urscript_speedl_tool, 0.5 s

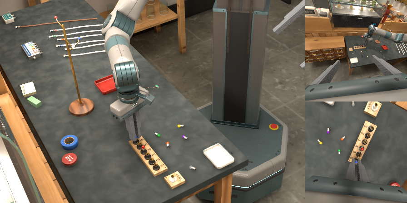R -139 1054 1105, 1 100 0, -71 1 -70, 10. L 324 692 1038, -73 68 -9, -35 -26 90, 128. Camera 1898, -5 64 77, 100 8 0

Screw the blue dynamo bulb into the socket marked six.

speedl(in_tool([0.001, 0.001, 0.000, 0.00, 0.01, -0.01]), a=5) # right
rq_move(214) # right
speedl(in_tool([0.000, -0.001, 0.000, 0.00, 0.00, 0.00]), a=5) # left
rq_move(0) # left
